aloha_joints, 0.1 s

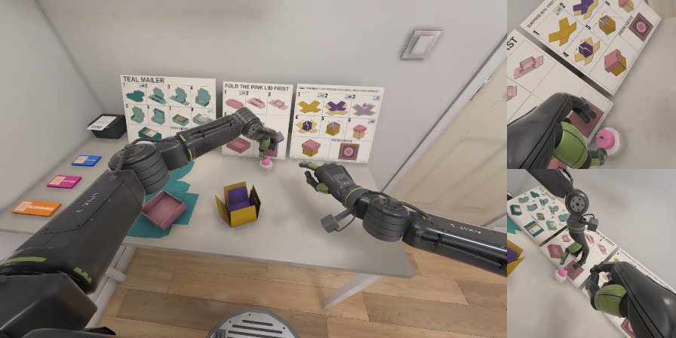R joints 64 62 -87 130 -1 -45 80, 480 -130 933, 48 24 -84, 77 34 54, 0, tips 33 78 94, 29 110 122, 6 40 64, -10 37 59, -22 37 54. L joints 77 12 -81 56 63 -50 20, 668 11 882, 4 -2 -100, -88 47 -5, 50, tips 15 -14 124, 24 -79 125, 6 -79 125, -10 -40 66, -21 -39 60. Torso joints 401. Base. Head 6 46. Camera 103 7 1371, 69 7 -72, 10 -99 0
[1.339, 0.210, -1.418, 0.981, 1.102, -0.865, 0.350, 0.53, 0.015, -0.014, 0.124, 0.024, -0.079, 0.125, 0.006, -0.079, 0.125, -0.010, -0.040, 0.066, -0.021, -0.039, 0.060, 1.112, 1.080, -1.516, 2.273, -0.016, -0.786, 1.403, 0.00, 0.033, 0.078, 0.094, 0.029, 0.110, 0.122, 0.006, 0.040, 0.064, -0.010, 0.037, 0.059, -0.022, 0.037, 0.054, 0.401, 0.000, 0.000, 0.000, 0.103, 0.803]

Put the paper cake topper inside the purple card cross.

[1.292, 0.196, -1.423, 0.946, 1.077, -0.818, 0.341, 0.52, 0.015, -0.014, 0.124, 0.024, -0.079, 0.125, 0.006, -0.080, 0.125, -0.010, -0.040, 0.066, -0.021, -0.039, 0.060, 1.112, 1.079, -1.516, 2.273, -0.016, -0.786, 1.403, 0.00, 0.033, 0.078, 0.094, 0.029, 0.110, 0.122, 0.006, 0.040, 0.064, -0.010, 0.037, 0.058, -0.022, 0.037, 0.055, 0.401, 0.000, 0.000, 0.000, 0.102, 0.803]
